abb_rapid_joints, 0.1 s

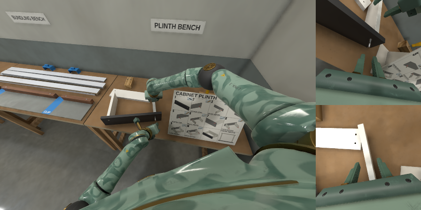R joints 80 18 -116 63 82 -58 -87, 597 -168 103, 38 -9 -92, -24 -97 -1, 50. L joints 14 2 -54 88 13 -51 -111, 409 -114 78, 56 -54 -63, -22 -83 51, 22. Torso joints 462. Base. Head -20 51. Camera 103 -26 674, 59 -21 -78, -33 -94 0
T_ROB_R: MoveAbsJ [80.5,17.6,-116.3,63.3,82.2,-58.0,-87.2], vmax, fine, tool0;
T_ROB_R: g_MoveTo 49.7;
T_ROB_L: MoveAbsJ [14.2,1.7,-53.6,88.0,12.9,-50.9,-111.1], vmax, fine, tool0;
T_ROB_L: g_MoveTo 21.5;
Set_torso [461.8];
Set_base [0.0,0.0,0.0];
Set_head [-19.5,50.9];

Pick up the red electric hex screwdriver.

T_ROB_R: MoveAbsJ [82.7,19.1,-116.6,67.8,82.8,-60.2,-84.7], vmax, fine, tool0;
